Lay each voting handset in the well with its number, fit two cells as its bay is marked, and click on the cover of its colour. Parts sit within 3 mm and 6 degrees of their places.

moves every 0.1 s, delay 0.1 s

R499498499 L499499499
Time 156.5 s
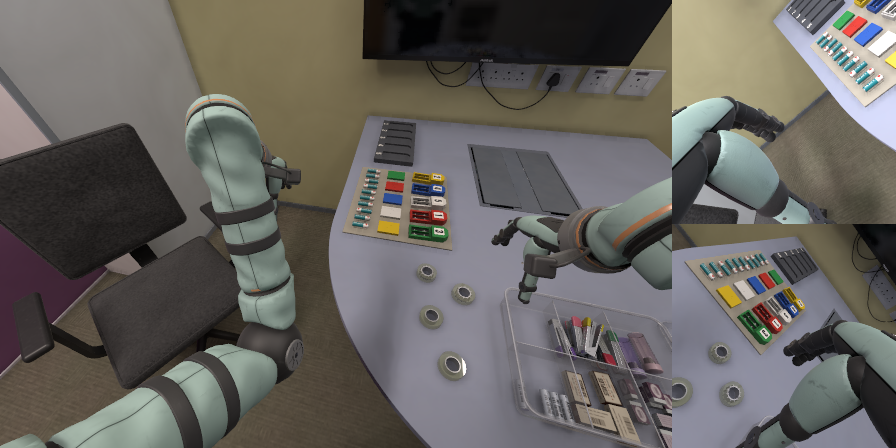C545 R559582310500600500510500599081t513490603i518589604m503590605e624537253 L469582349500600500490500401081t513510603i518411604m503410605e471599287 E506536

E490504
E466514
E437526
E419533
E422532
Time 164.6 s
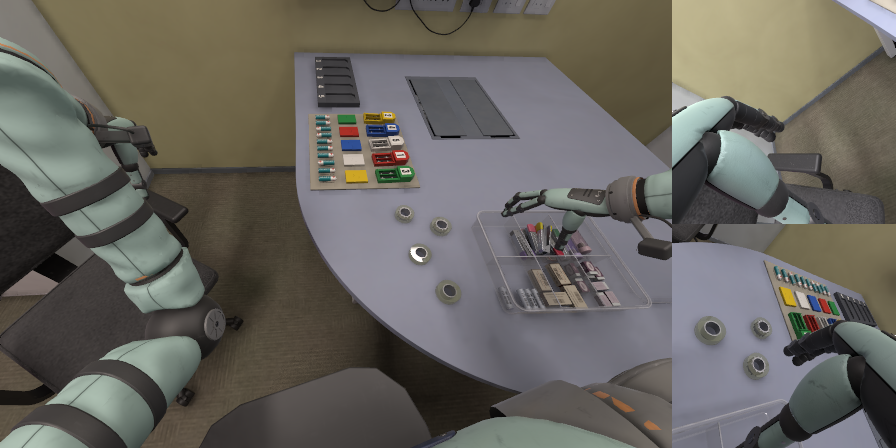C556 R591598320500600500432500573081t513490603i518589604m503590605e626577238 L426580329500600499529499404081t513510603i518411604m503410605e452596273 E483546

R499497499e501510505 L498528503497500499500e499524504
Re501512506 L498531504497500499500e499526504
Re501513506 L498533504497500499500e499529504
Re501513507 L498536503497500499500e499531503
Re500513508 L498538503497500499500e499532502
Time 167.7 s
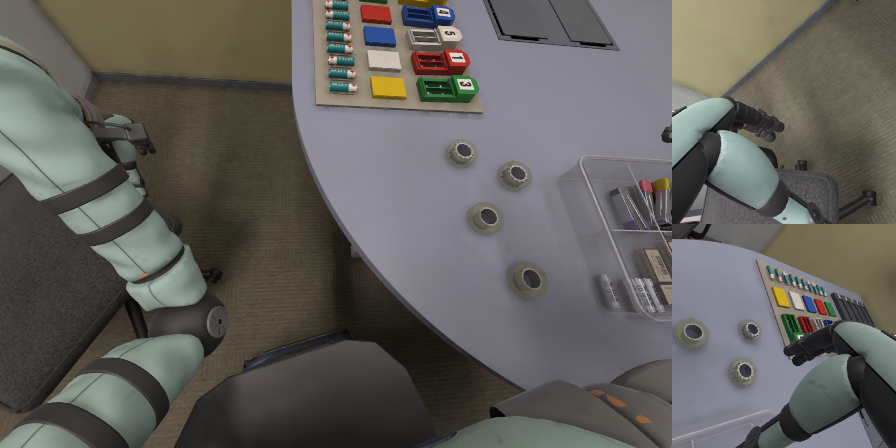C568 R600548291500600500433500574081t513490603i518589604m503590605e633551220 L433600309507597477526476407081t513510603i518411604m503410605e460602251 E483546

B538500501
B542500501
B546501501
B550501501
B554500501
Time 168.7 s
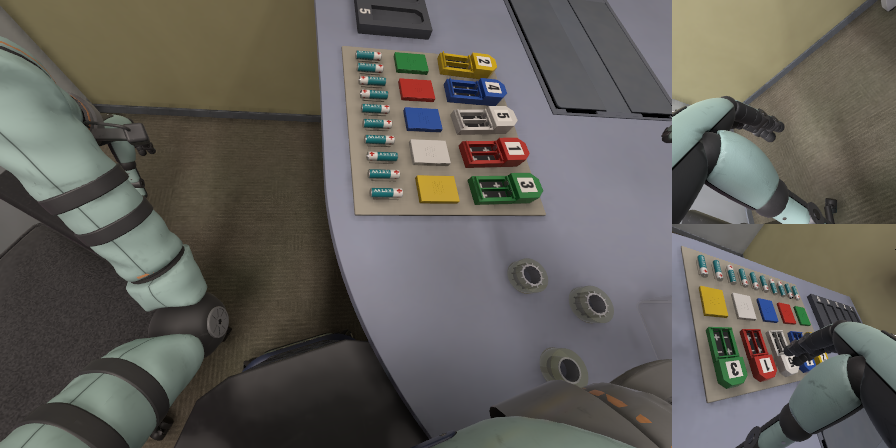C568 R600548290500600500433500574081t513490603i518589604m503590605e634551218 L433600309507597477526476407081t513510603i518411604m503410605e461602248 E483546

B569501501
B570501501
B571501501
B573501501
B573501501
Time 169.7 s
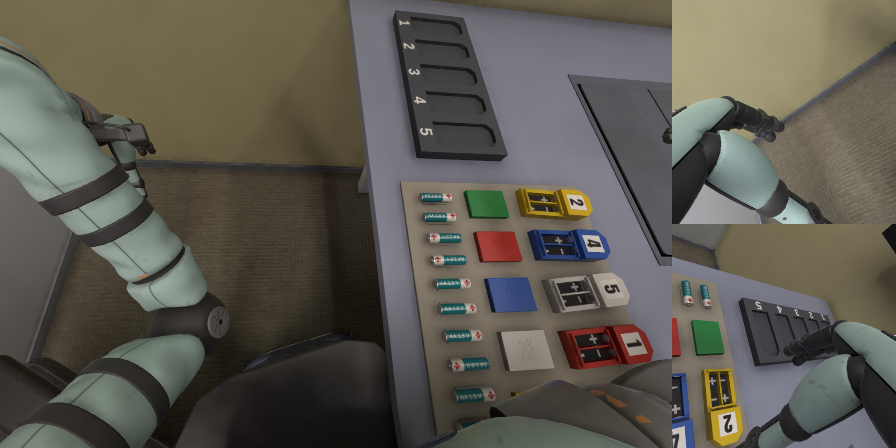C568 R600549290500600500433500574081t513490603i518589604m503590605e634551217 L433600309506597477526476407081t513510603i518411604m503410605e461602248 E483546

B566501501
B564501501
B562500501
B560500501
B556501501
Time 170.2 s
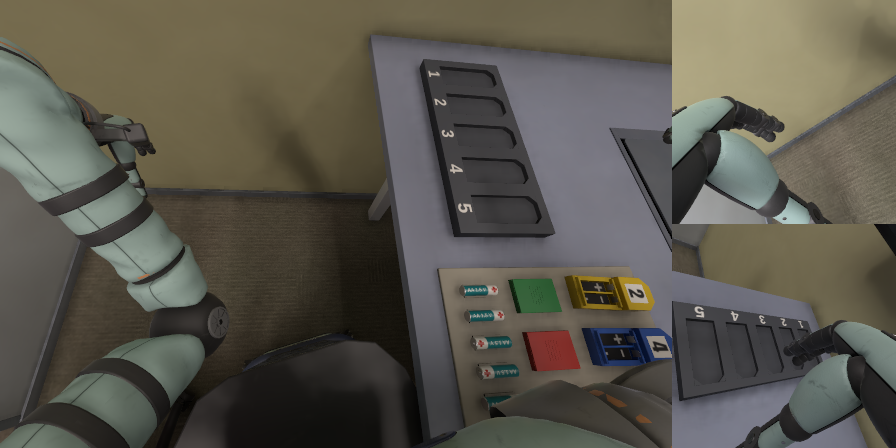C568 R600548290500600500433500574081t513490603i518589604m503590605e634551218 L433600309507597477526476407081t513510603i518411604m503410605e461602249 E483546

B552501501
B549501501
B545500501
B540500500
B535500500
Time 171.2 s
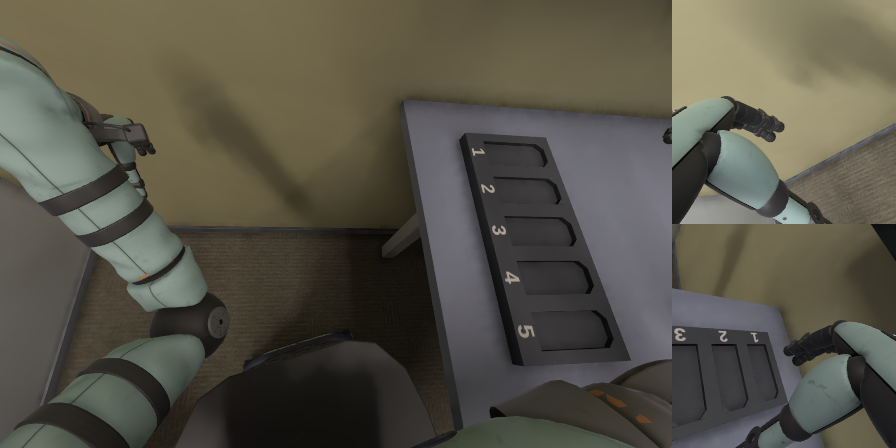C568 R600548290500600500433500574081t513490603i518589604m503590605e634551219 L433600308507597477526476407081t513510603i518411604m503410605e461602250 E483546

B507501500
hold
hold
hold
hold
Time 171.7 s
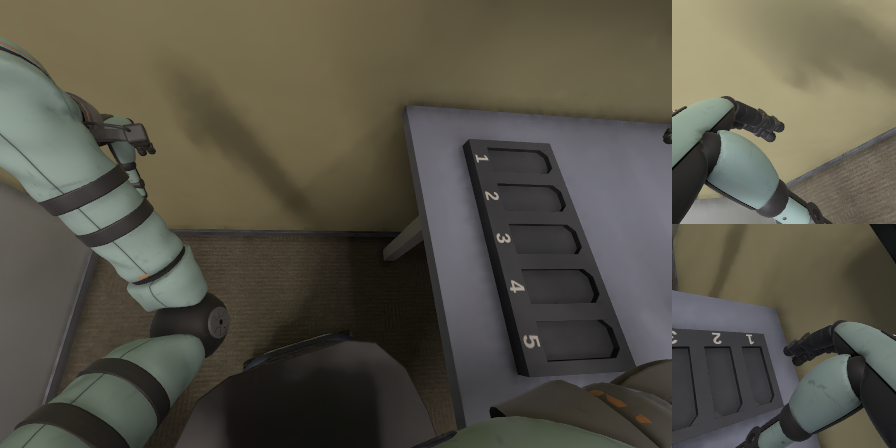C568 R600548290500600500433500574081t513490603i518589604m503590605e633551221 L433600309507597477526476407081t513510603i518411604m503410605e460602252 E483546

hold
L499500499
L499508498497501500500
L499526497492503500500
L498550494486504500500
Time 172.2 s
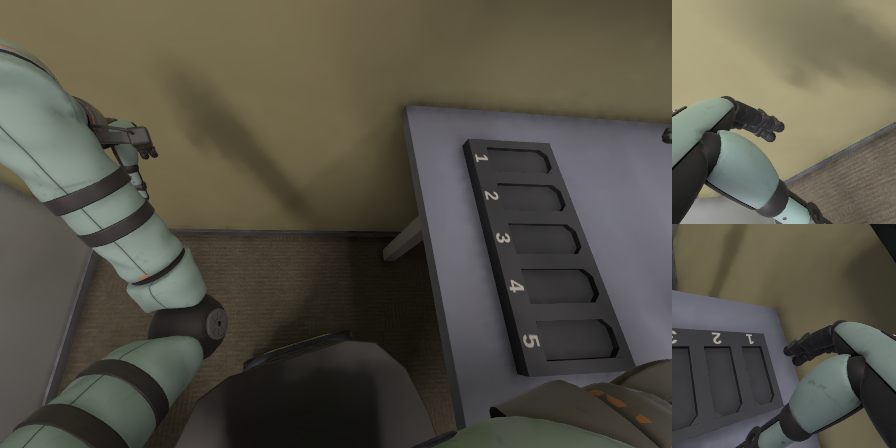C568 R600549290500600500433500574081t513490603i518589604m503590605e633551221 L433603309506596473525473407081t513510603i518411604m503410605e459602251 E483546

L495575485479506500500e482521476
L493597470473507499500e481523468
L491615448469508499500e477526459
L489625422466509498500e476526450
L492623396465510497500e479521447
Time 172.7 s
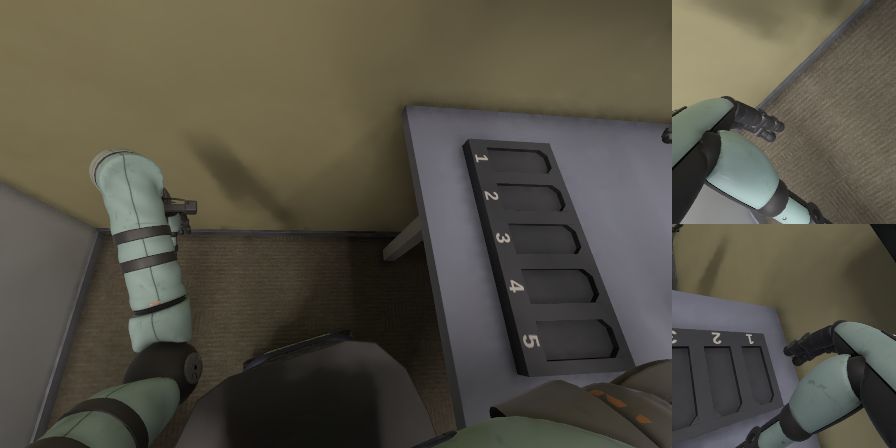C568 R600549290500600500433500574081t513490603i518589604m503590605e633551221 L430653289500572430514431429081t513510603i518411604m503410605e450614236 E483546

L499610378465513495500e486515449
L506591367466517492500e493510454
L510569363468518490500e498506458
L510547366471517489500e500503462
L508528377475514488500e501501467
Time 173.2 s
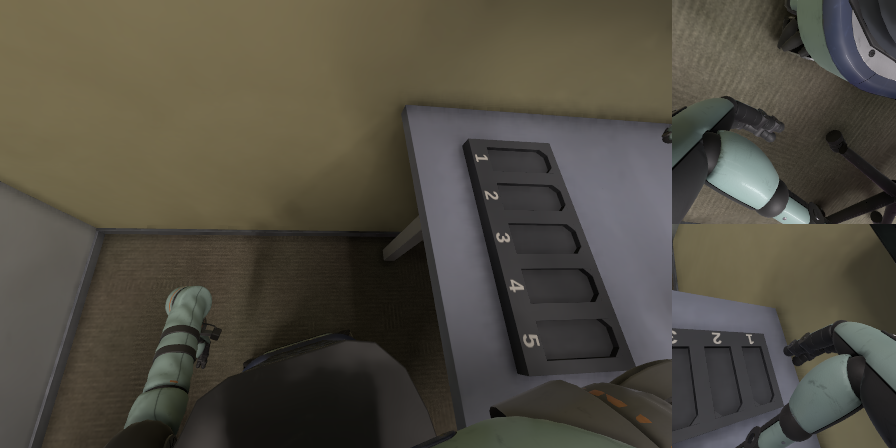C568 R600549290500600500433500574081t513490603i518589604m503590605e633551221 L431703219480516403490401486081t513510603i518411604m503410605e444622210 E483546

L507514396480511489500e502500473
L506504423486509491500
L503500453491505494500
L501499480496502497500
hold
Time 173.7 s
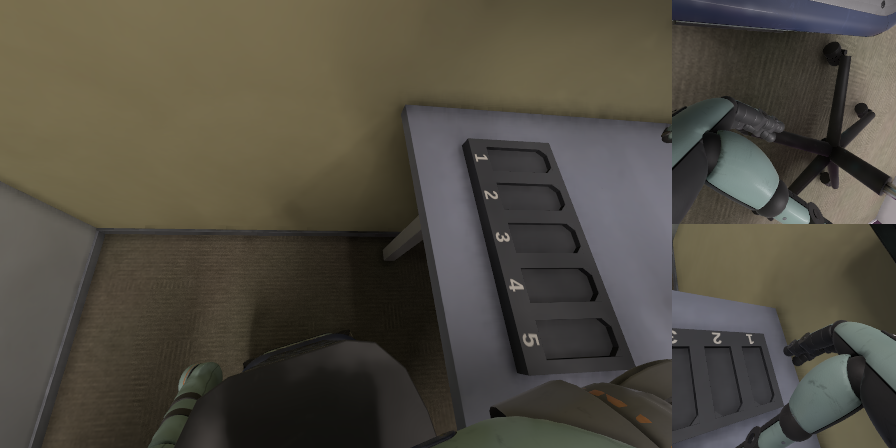C568 R600549291500600500433500574081t513490603i518589604m503590605e633551222 L433707176464491407475405519081t513510603i518411604m503410605e444622197 E483546

hold
L500499501
hold
B506500495
B518500483
B533499468
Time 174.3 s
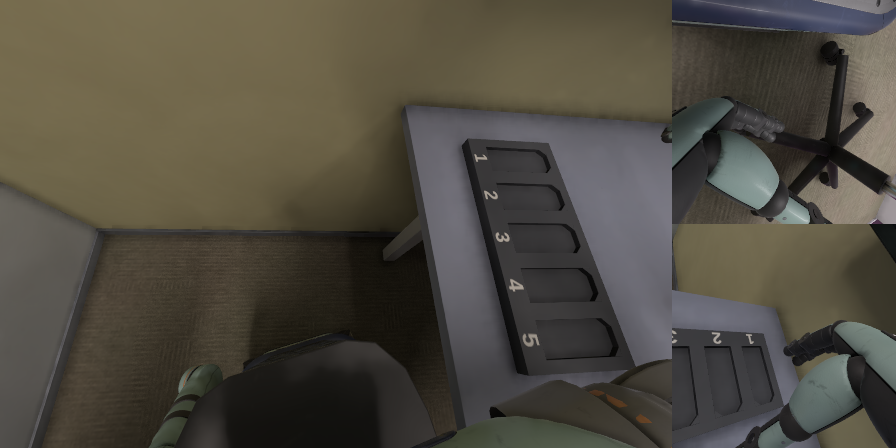C568 R600548291500600500433500574081t513490603i518589604m503590605e633551223 L433707176464491407475405519081t513510603i518411604m503410605e444622197 E483546

B546498456
L500499501 B554497450
B555497449
B550497453
B540498461
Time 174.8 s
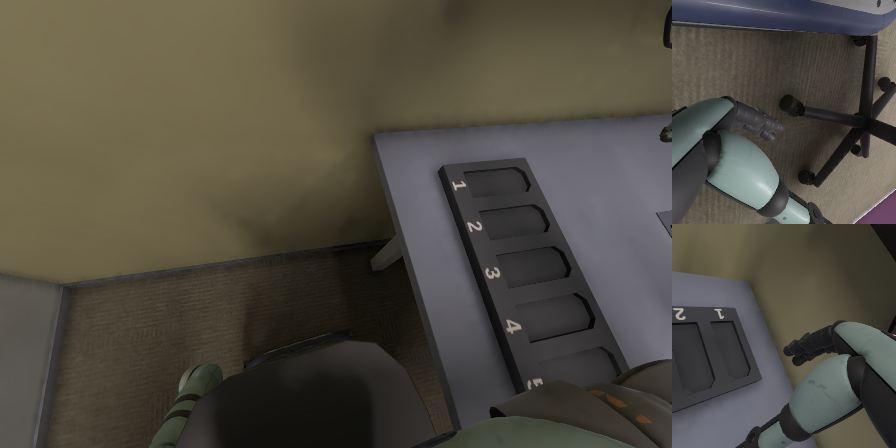C568 R600549291500600500433500574081t513490603i518589604m503590605e634551221 L433707175464491407475405519081t513510603i518411604m503410605e444622195 E483546

B527499474
B511500488
B501501494
B499502490
B499504481
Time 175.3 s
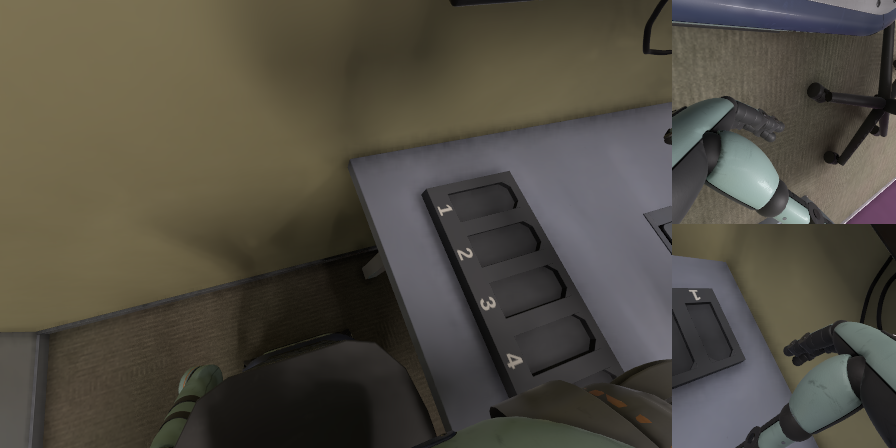C568 R600548290500600500433500574081t513490603i518589604m503590605e633551220 L433707175464491407475405519081t513510603i518411604m503410605e444622195 E483546

B499506472
B500507464
B500508456
B499510449
B499511443
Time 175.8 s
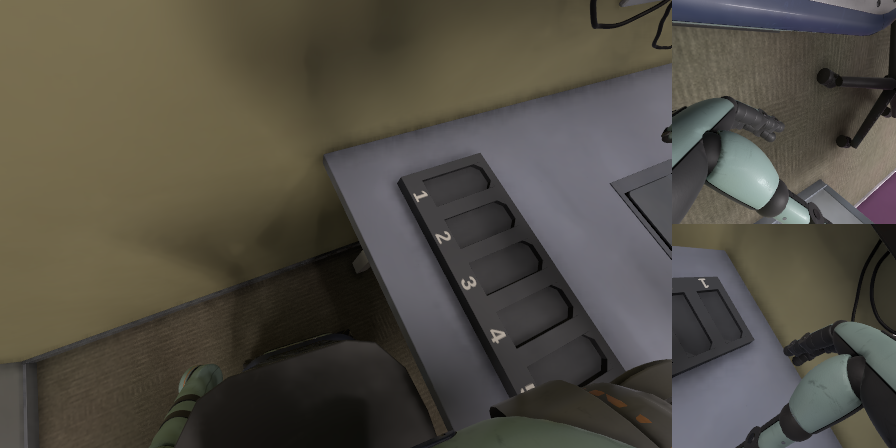C568 R600549291500600500433500574081t513490603i518589604m503590605e633551221 L433707175464491407475405519081t513510603i518411604m503410605e444622196 E483546

B499512437
B499513432
B499514428
B500515425
B500516422
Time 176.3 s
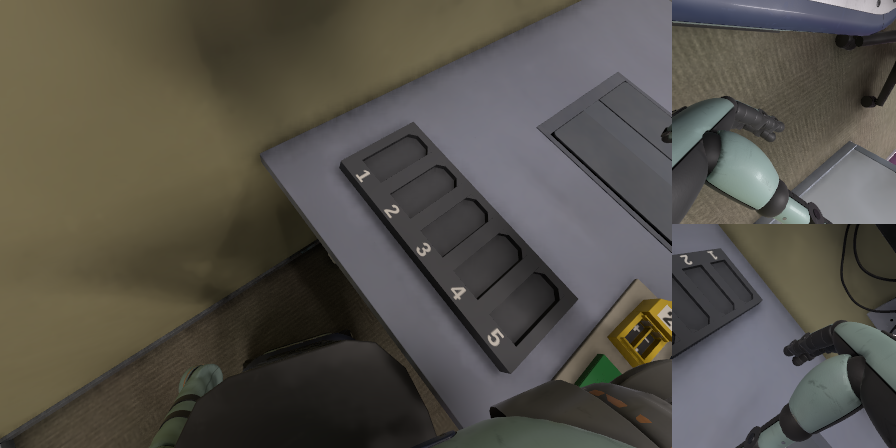C568 R600549291500600500433500574081t513490603i518589604m503590605e633551222 L433707176464491407475405519081t513510603i518411604m503410605e444622196 E483546

B499516419
B499515419
B499516419
B499516419
B500515420
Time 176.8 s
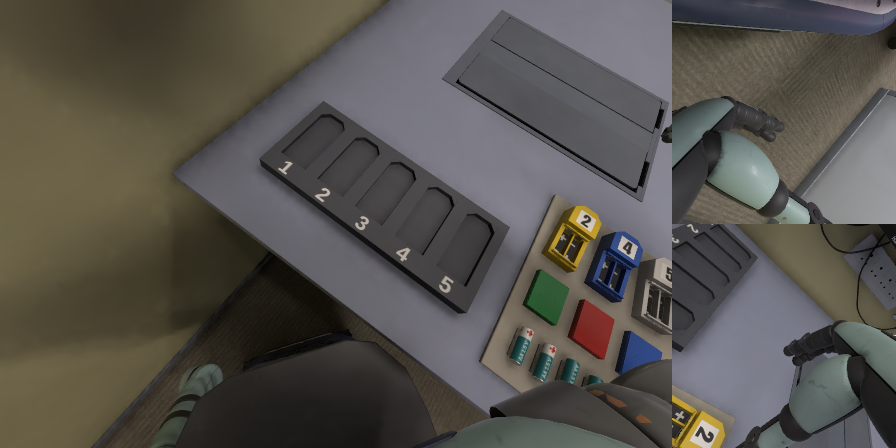C568 R600549291500600500433500574081t513490603i518589604m503590605e633551222 L433707176464491407475405519081t513510603i518411604m503410605e444622196 E483546

B500515423
B499514427
B499513432
B499513436
B499512441
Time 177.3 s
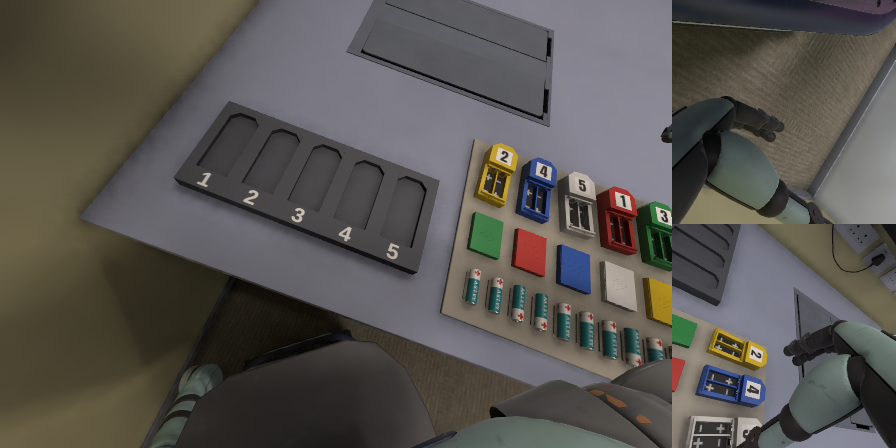C568 R600549291500600500433500574081t513490603i518589604m503590605e633551222 L433707176464491407475405519081t513510603i518411604m503410605e444622196 E483546

B500510448
B500509455
B499507462
B499506469
B500505477
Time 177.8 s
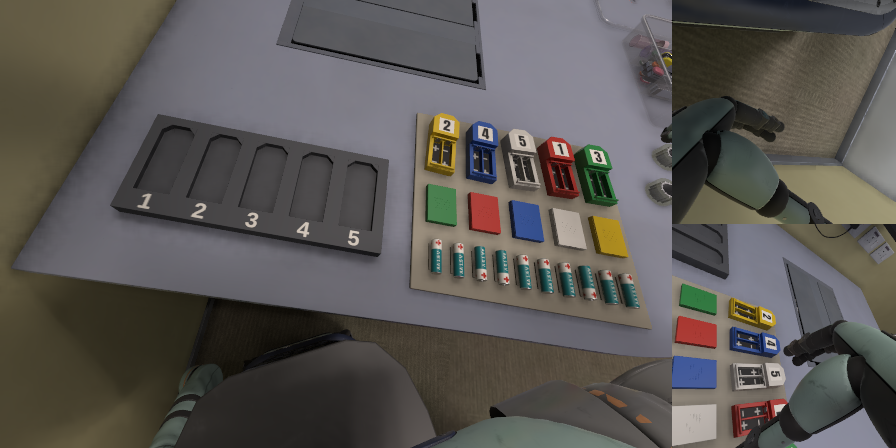C568 R600549291500600500433500574081t513490603i518589604m503590605e633551222 L433707175464491407475405519081t513510603i518411604m503410605e444622196 E483546

B500503486
B500501494
hold
hold
hold
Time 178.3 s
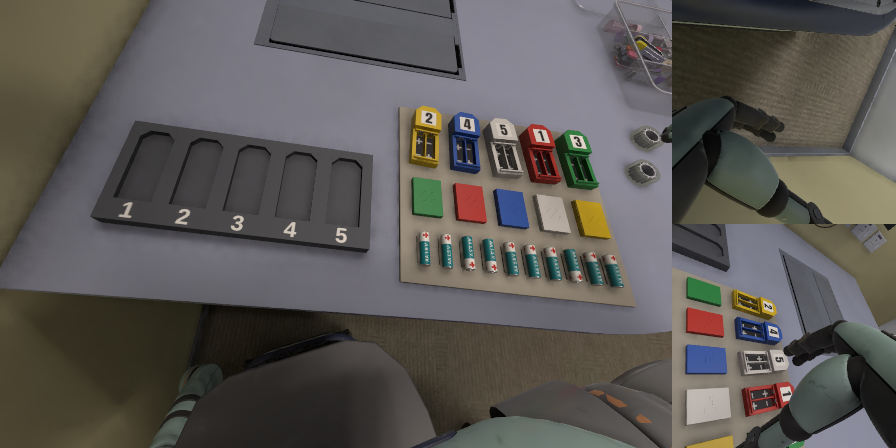C568 R600549291500600500433500574081t513490603i518589604m503590605e633551222 L433707176464491407475405519081t513510603i518411604m503410605e444622196 E483546

hold
R499499499 L500498500
Re500498499 L499495501e500496503
Re501496497 L499493501e500491506
R500499499e501494496 L500490500501500500500e499488508
Re501493495 L500488500e498485509
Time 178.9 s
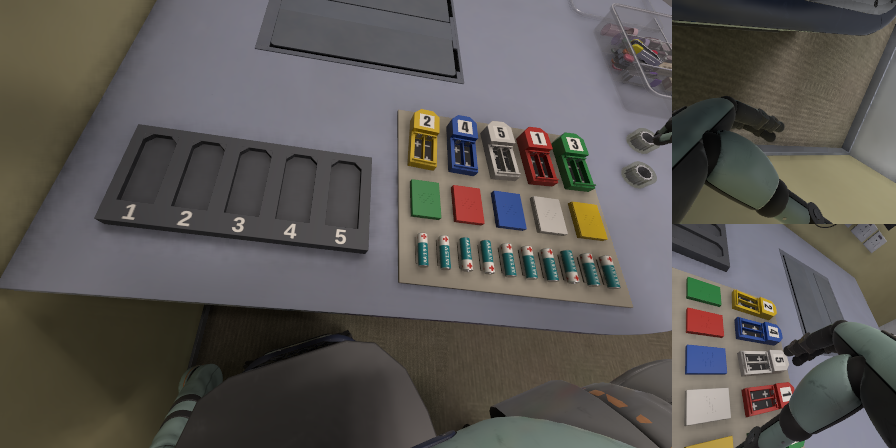C567 R600551292500600500433500574081t513490603i518589604m503590605e633552222 L432708177464491407475405519081t513510603i518411604m503410605e444622197 E483546

Re501491494 L500485500e497482513
Re501490493 L500484500e496479517
Re501489493 L500482500e494475528
Re501488492 L498479502501500500500e493471535
R499499499e501487492 L497475507503500501500e495469525
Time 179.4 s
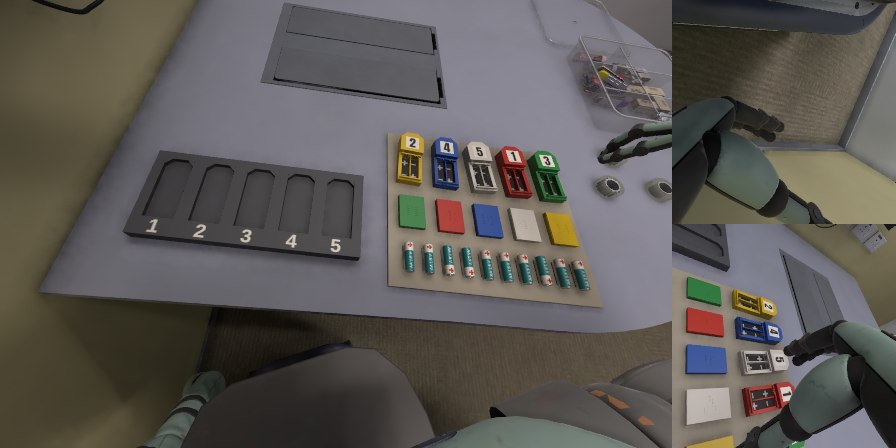C564 R598563299500600500433500574081t513490603i518589604m503590605e632560226 L431712184464492407475405518081t513510603i518411604m503410605e441624212 E483546

Re501486492 L496473511504500501500e498470510
Re500486492 L496473512504500501500e499470503
Re500486493 L496473511504500501500e499471503
Re500486493 L496473511504500501500e500472501
Re500486493 L496473511504500501500e501473497
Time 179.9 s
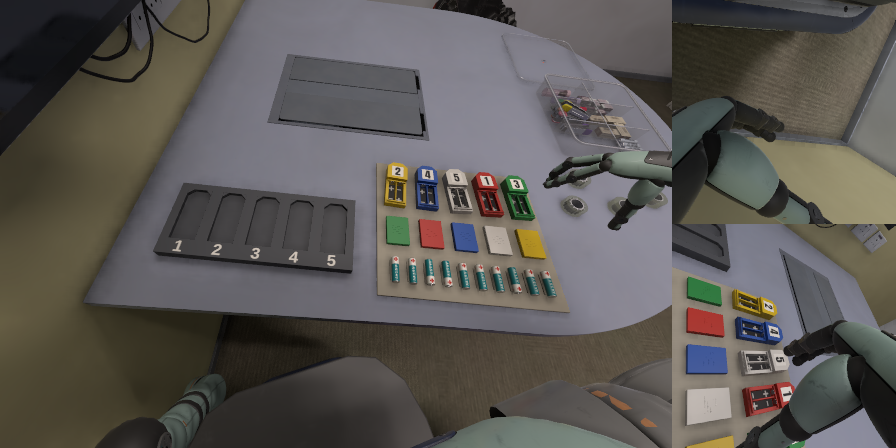C560 R594580309500600500432500573081t513490603i518589604m503590605e629569232 L427715199465497406477403512081t513510603i518411604m503410605e436623228 E483546

Re500487494 L497474510503500501500e501474497
Re500488495 L497476509503500501500e500476499
Re499489495 L497478509503500501500e500478500
Re499490496 L497480508e500479500
R499497498e499491496 L498482506502500500500e500482500
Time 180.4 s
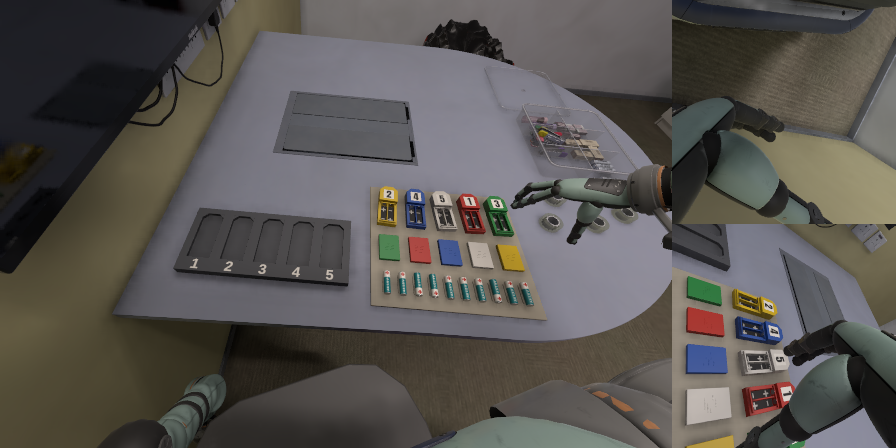C557 R592594318500600500432500573081t513490603i518589604m503590605e627576237 L423717212465502406479402505081t513510603i518411604m503410605e434624235 E483546

Re499493497 L498485505e500485500
Re499494498 L498488504502500500500e500488500
L499492502e500491501
L499494501e500494501
Le500498500
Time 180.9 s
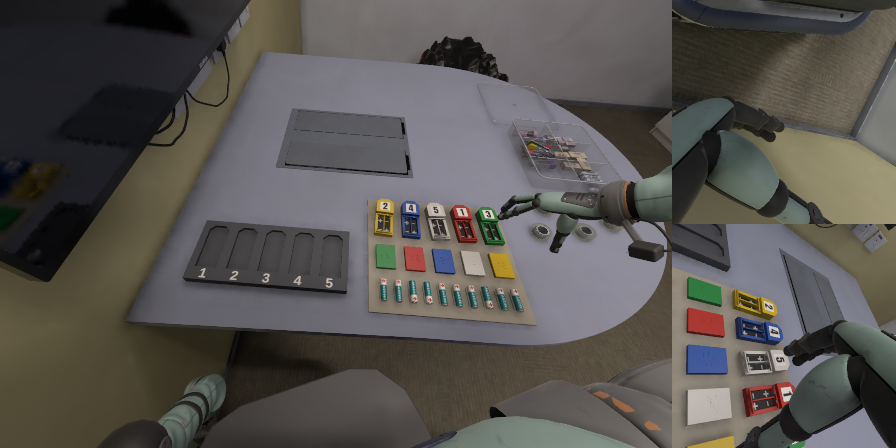C555 R591601321500600500432500573081t513490603i518589604m503590605e625579239 L421717219465505406479402502081t513510603i518411604m503410605e433623239 E483546

hold
hold
hold
R494500503500498500500t500503501i500497501m500497500
R487504508500496500500t500509501i500491501m500491500
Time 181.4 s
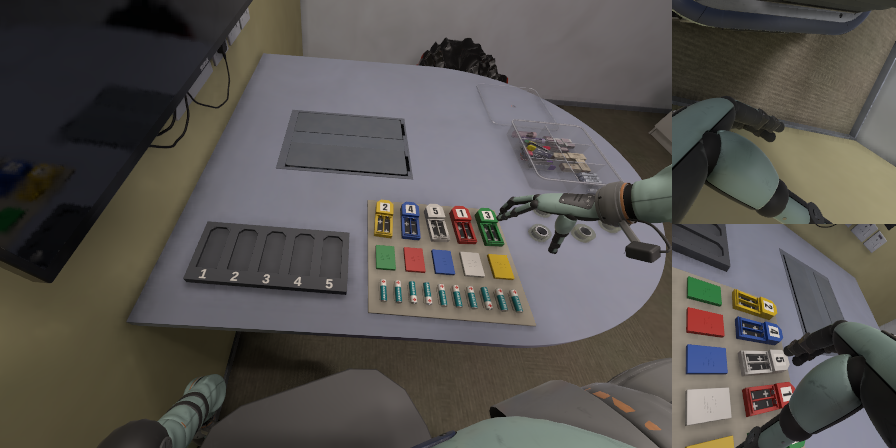C555 R590602322500600500431500573081t513490603i518589604m503590605e625580239 L421717219465505406479402503081t513510603i518411604m503410605e433623239 E483546

R477509516500492500500t500512501i500489501m500488500
R468514523501488500500t500512500i500488500m500488500
R462517527501487500500t500505500i500498500m500499500
R458519529501486500500t501522499i500486500m500493500
R458519529501485500500t500503500i500497500m500496500
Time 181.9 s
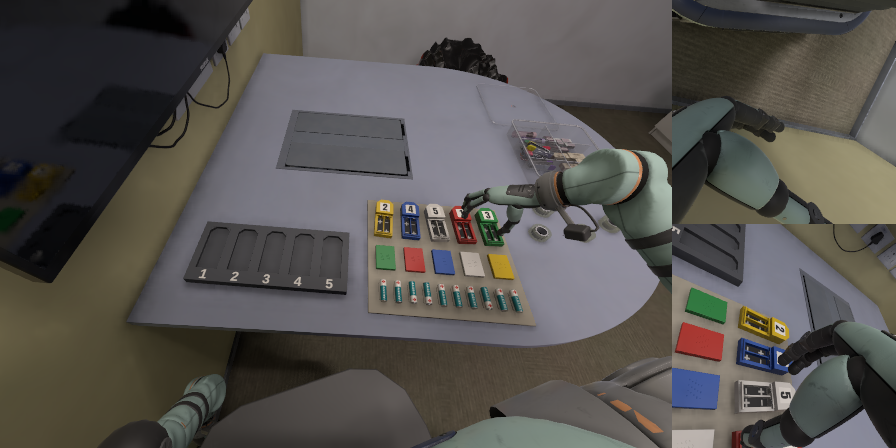C555 R575610334500600499419500559060t513504605i518576606m503578605e624581255 L421717219465505406479402503081t513510603i518411604m503410605e433623239 E483546

R458519529501485500500t501517498i500490499m500493499
R457519530501485501500t499493500i500504500m500499500
R457519530501485501500i500504500
R458519530501485500500i500505500
R458519529501485500500
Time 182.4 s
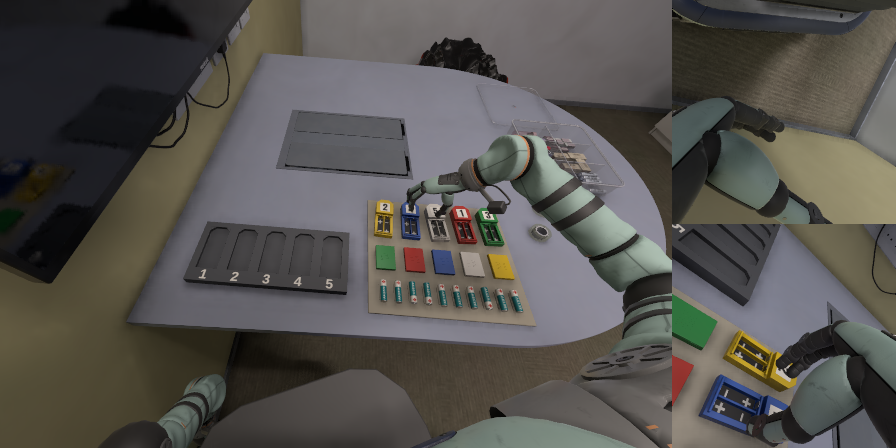C555 R552622350500600499406500533050t512509605i518572606m504572605e613586281 L421717219465505406479402503081t513510603i518411604m503410605e433624238 E483546

R461517526501487501500
R467514522501489501500
R478511514501493500500
R488509507501496500500
R495510502
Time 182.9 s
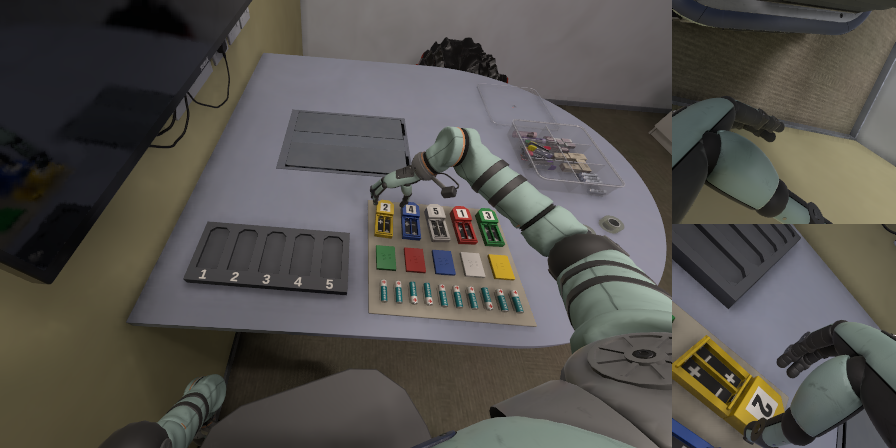C555 R536631362500600499401500514053t512506605i518573605m504572605e597589298 L421717218465505406479402503081t513510603i518411604m503410605e434624238 E483546

R498510499
R500505499
R500500499
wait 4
R500498499
hold
R500498499
hold
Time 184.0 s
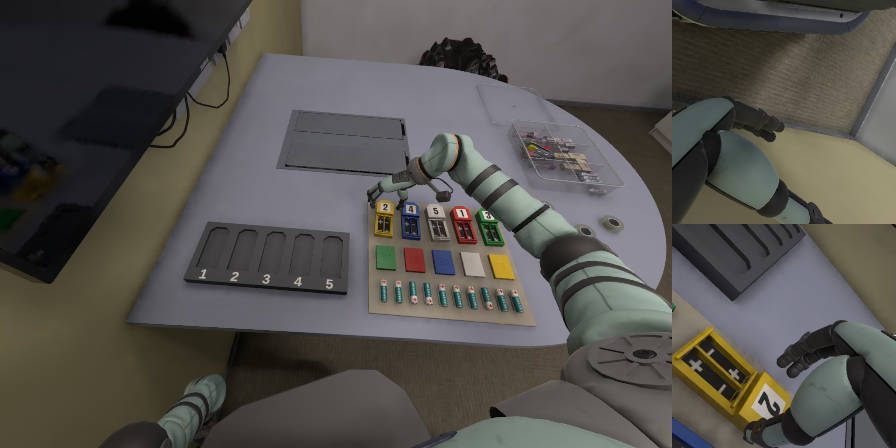C555 R536635363500600500401500513053t512506605i518573605m504572605e595591299 L421717218465505406479402503081t513510603i518411604m503410605e433624238 E483546

hold
R500504500
R501510500
R501510500
R500506499
R499502499
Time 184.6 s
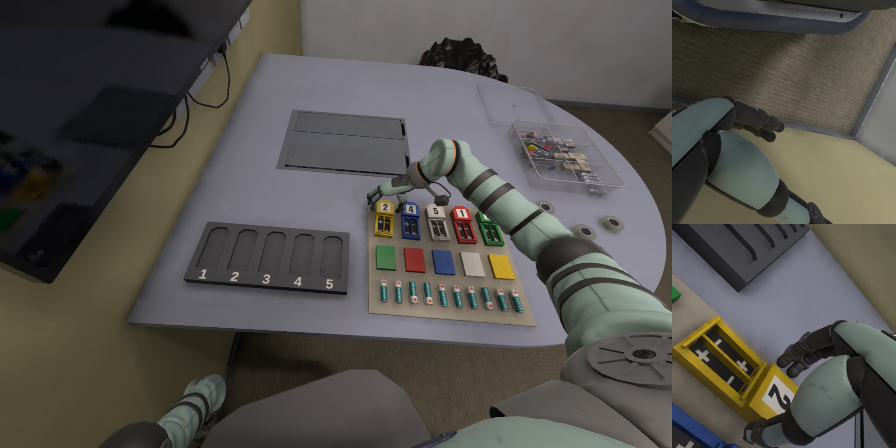C555 R536639363500600500401500513053t512506605i518573605m504572605e594592299 L421717218465505406479402503081t513510603i518411604m503410605e433624238 E483546

hold
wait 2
Rt501505500i500495500m500494500
Rt501510500i500489500m500489500
R500499499t500507500i500492500m500492500
Rt500507499i500497499m500498499
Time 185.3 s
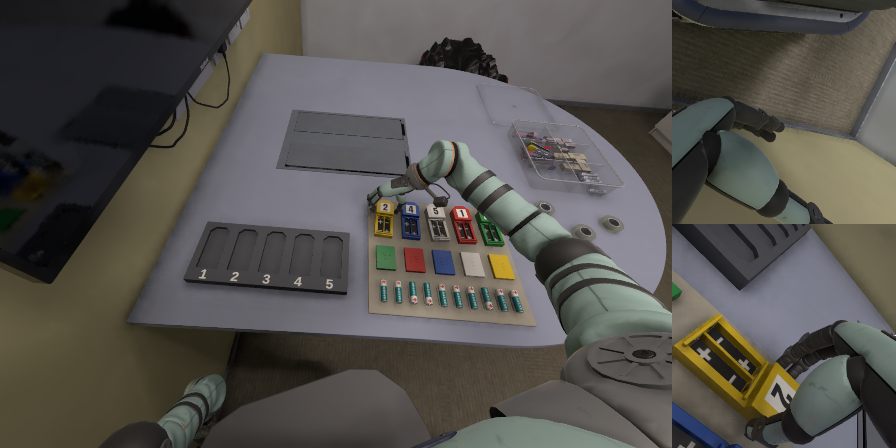C555 R536640363500600500401500513045t513510605i518568606m504567605e593593299 L421717218465505406479402503081t513510603i518411604m503410605e433624238 E483546

Rt501518497i500492499m500496499
Rt502529493i499484497m500492498
Rt502528493i499483497m500491498
Rt502530491i499480495m500487497
Ri500479495
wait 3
R500497499
Re497502500
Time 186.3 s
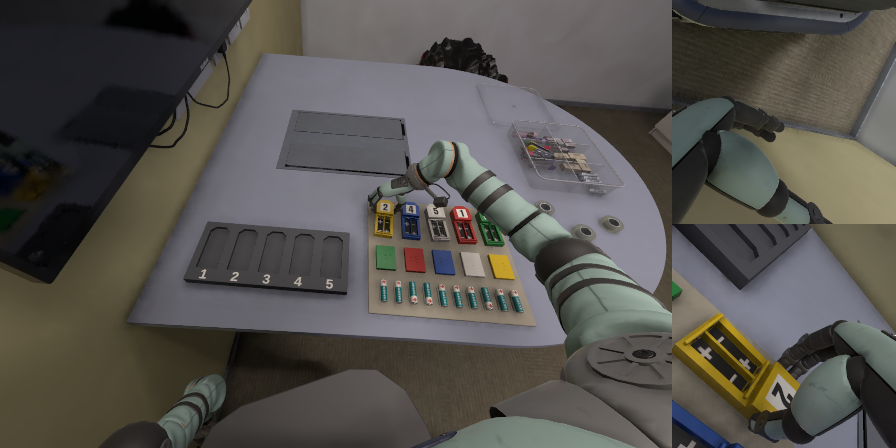C555 R536640363500600500401500513040t513513604i518566605m503566605e593593299 L421717219465505406479402503081t513510603i518411604m503410605e433624238 E483546

R499493499
R499487499
R497480498
R493474496
R483477494
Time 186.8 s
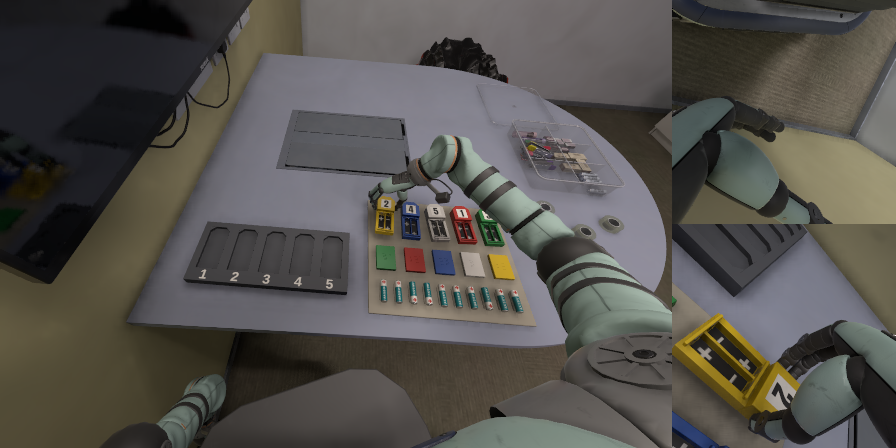C555 R536635363500600500401500513040t513513604i518566605m503566605e594592299 L421717218465505406479402503081t513510603i518411604m503410605e433624238 E483546

R470486490500499501500
R461494487
R457497486501499501500
R456498486501499501500
R456498486501499502500
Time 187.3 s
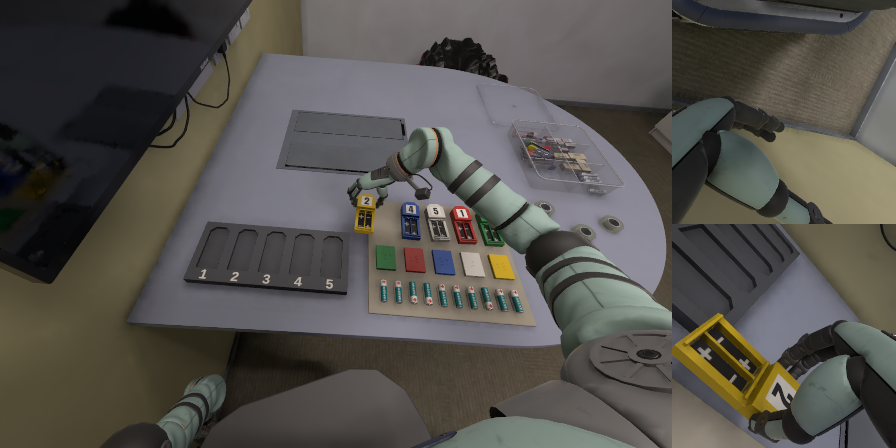C555 R519629358499600501401499512040t512513604i518566605m503566605e589593302 L421717218465505406479402503081t513510603i518411604m503410605e434624238 E483546

R456499486
R456498486500499501500
R457498486501498501500e471510505
R457498486501498502500
R456498485
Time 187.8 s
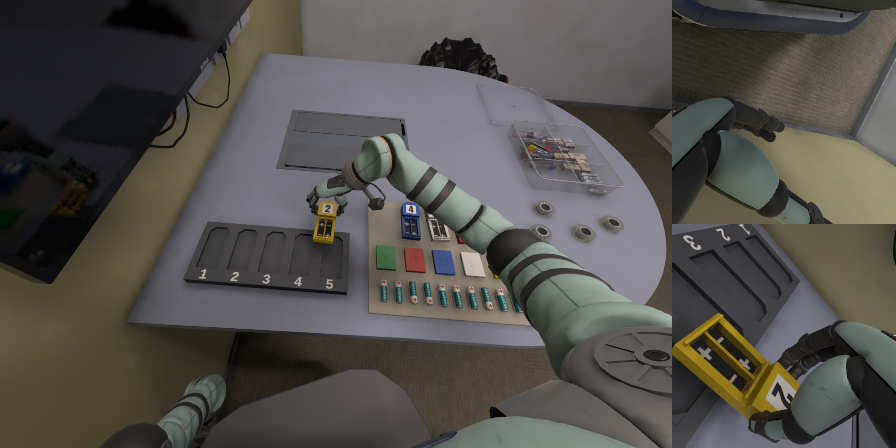C555 R495629351497600502401497510040t512513604i518566605m503566605e575597305 L421717218465505406479402503081t513510603i518411604m503410605e434624238 E483546

R456498486501499501500
R457498486501499502500
R457498485
R457498486501499501500
R457499486501499502500
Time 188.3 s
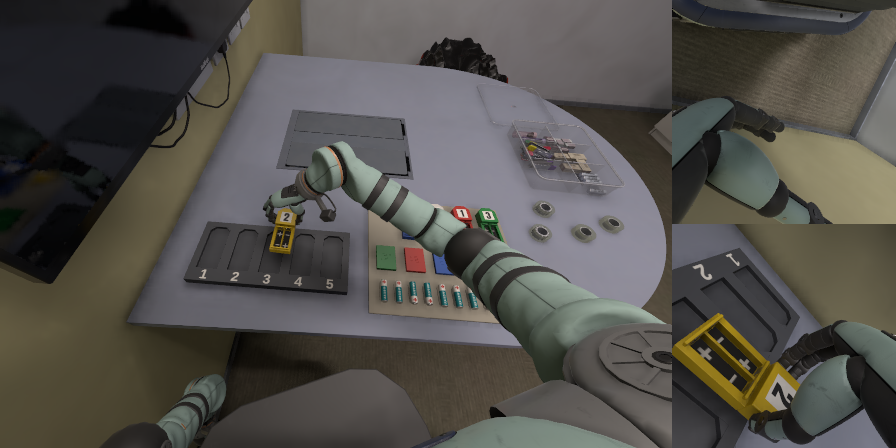C555 R471629344495600502400495508040t512513604i518566605m503566605e558600307 L421717218465505406479402503081t513510603i518411604m503410605e434624238 E483546

R459500486501499502500
R463504487
R473507491501499501500
R485510494
R495508497500500501500
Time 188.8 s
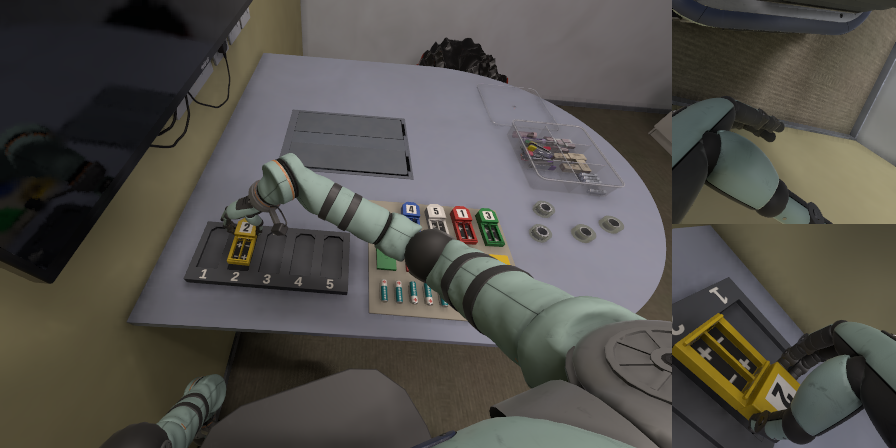C555 R450631338493600503400493506040t512513604i518566605m503566605e542600306 L421717219465505406479402503081t513510603i518411604m503410605e434624238 E483546

R500503499
hold
hold
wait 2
R501499499
hold
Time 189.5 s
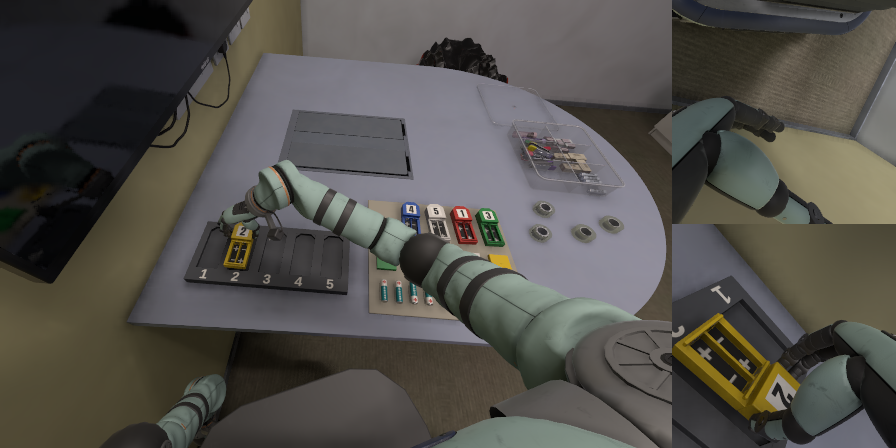C555 R449634337492600503400492506040t512513604i518566605m503566605e540601305 L421717218465505406479402503081t513510603i518411604m503410605e434624238 E483546

hold
hold
R502498500501500500500
R503498501502500500500
R502500500
R501502499
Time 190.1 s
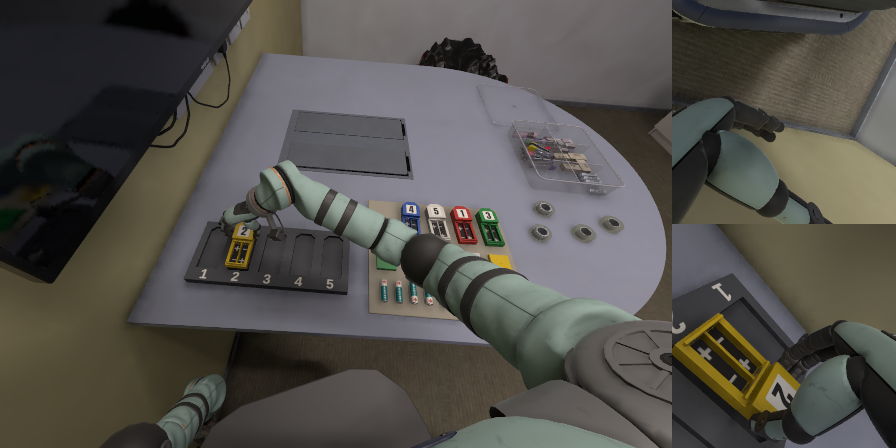C555 R449634337492600505400492506040t512513604i518566605m503566605e541602305 L421717218465505406479402503081t513510603i518411604m503410605e434624238 E483546

R502502497
R503501496
R501502498498500497500
R499504500496501494500
R499504501497500495500
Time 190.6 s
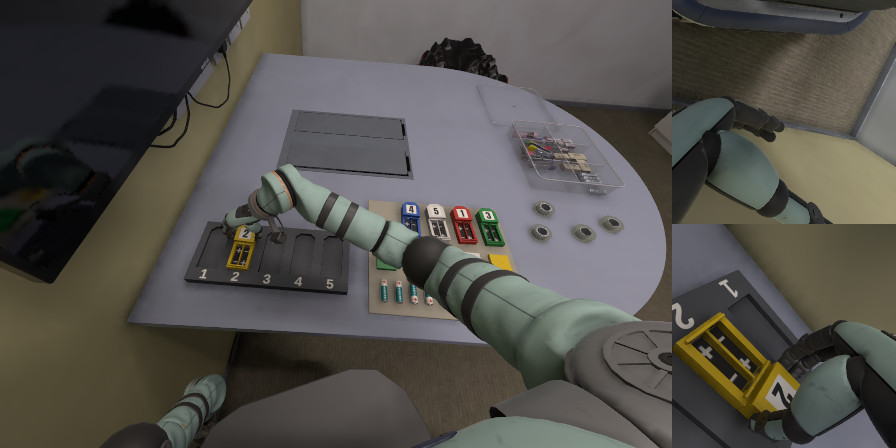C555 R450636337494600504400494506040t513514604i518566605m503566605e541602305 L421717219465505406479402503081t513510603i518411604m503410605e434624238 E483546

R500504501498500497500
R500501500
R500499499500500499500
Rt504530491
hold
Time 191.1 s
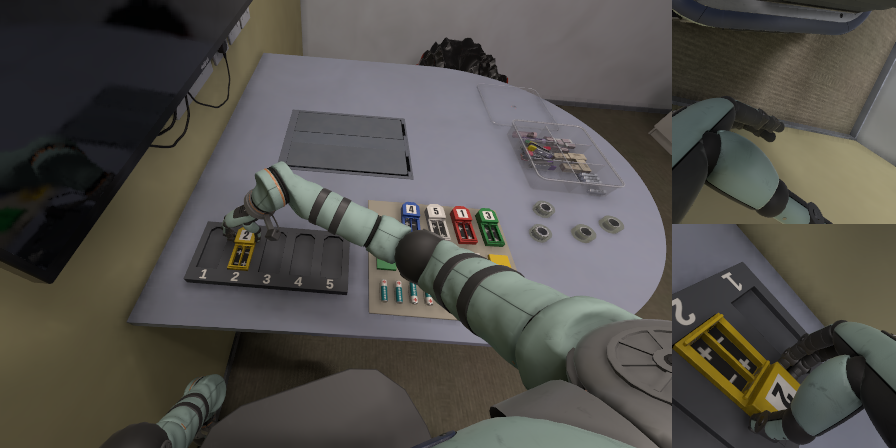C555 R449638337500600500400500507040t512513604i518566605m503566605e538600306 L421717218465505406479402503081t513510603i518411604m503410605e434624238 E483546

Rt502523495i499485497m501491498
Rt500508499i500495499m500497499
Rt499500500i500501500m500501500
Rt499499500i500501500m500501500
Rt499499500i500502500m500502500
Rt500498500i500502500m500502500
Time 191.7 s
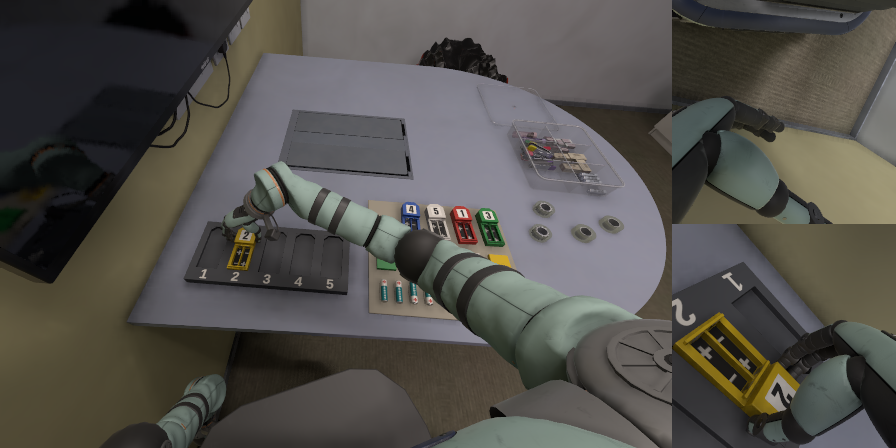C555 R449638337500600500400500507044t513511605i518568605m503568605e538600306 L421717219465505406479402503081t513510603i518411604m503410605e434624238 E483546

Rt500494499i500505500m500506500
Rt500493500i500506500m500506500
Rt500496500i500503500m500503500
Rt500499500
Rm500499500
Rt500501500
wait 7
R501493500
